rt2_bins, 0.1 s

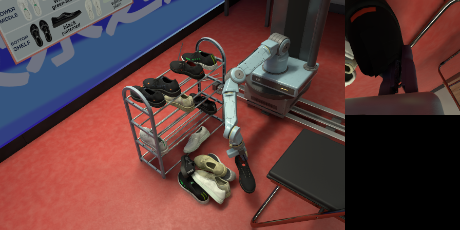R 693 179 169, -10 41 -91, -73 59 35, 5. Base. Camera 1738 748 1593, -51 -54 -67, -66 75 -10

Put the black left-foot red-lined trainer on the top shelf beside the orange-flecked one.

0 127 129 133 126 129 125 255 128 128 128
